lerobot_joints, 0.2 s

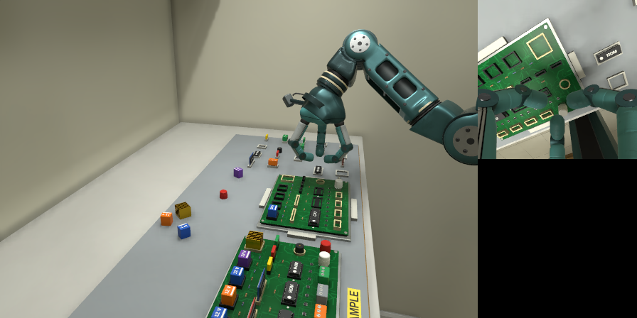R joints 43 11 115 34 -101 135, 393 -206 82, 0 0 -100, -96 -28 0, 26, tips 0 -22 136, 18 11 136, -19 11 137. Torso joints 710. Base. Camera 560 524 388, 1 -92 -38, -100 -1 0
{"j1.pos": 42.8, "j2.pos": 11.4, "j3.pos": 114.7, "j4.pos": 34.3, "j5.pos": -100.7, "j6.pos": 135.4, "grip.pos": 18, "thumb_x.pos": 0.0, "thumb_y.pos": -21.7, "thumb_z.pos": 136.2, "index_x.pos": 18.3, "index_y.pos": 10.6, "index_z.pos": 136.2, "middle_x.pos": -18.7, "middle_y.pos": 10.8, "middle_z.pos": 136.6, "t1.pos": 710.3, "forward.pos": 0.0, "left.pos": 0.0, "turn_left.pos": 0.0}

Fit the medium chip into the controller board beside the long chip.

{"j1.pos": 49.9, "j2.pos": 15.6, "j3.pos": 107.8, "j4.pos": 36.4, "j5.pos": -101.5, "j6.pos": 129.2, "grip.pos": 18, "thumb_x.pos": 0.0, "thumb_y.pos": -21.6, "thumb_z.pos": 136.2, "index_x.pos": 19.2, "index_y.pos": 10.6, "index_z.pos": 137.0, "middle_x.pos": -19.1, "middle_y.pos": 10.5, "middle_z.pos": 136.7, "t1.pos": 710.3, "forward.pos": 0.0, "left.pos": 0.0, "turn_left.pos": 0.0}
